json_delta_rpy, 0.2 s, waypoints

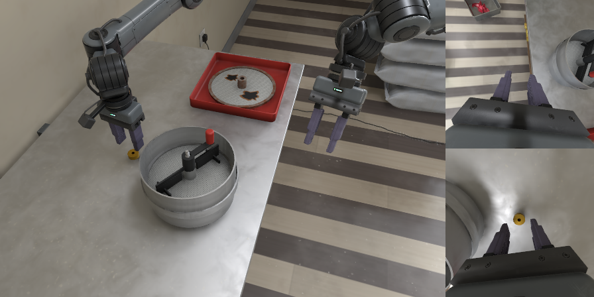R 592 -374 920, 0 0 -100, -14 -99 0, 45. L 579 80 1046, 57 -12 -81, -20 -98 1, 35. Base. Camera 1120 71 1575, -64 -24 -73, -33 95 -2

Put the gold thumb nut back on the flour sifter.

{"right": {"position": {"x": 0.6, "y": 1.3, "z": -23.0}}, "base": {"forward": 0.1, "left": 0.1, "turn_left": 0.0}}
